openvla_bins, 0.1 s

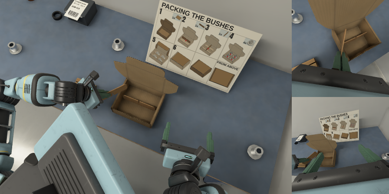R 124 102 656, 20 -61 76, 97 23 -8, 110. L -161 -11 931, 51 3 86, 47 83 -31, 2. Base. Camera 990, 0 -34 -94

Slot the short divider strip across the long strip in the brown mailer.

128 128 128 128 128 128 255 138 131 127 128 123 114 0 128 128 128
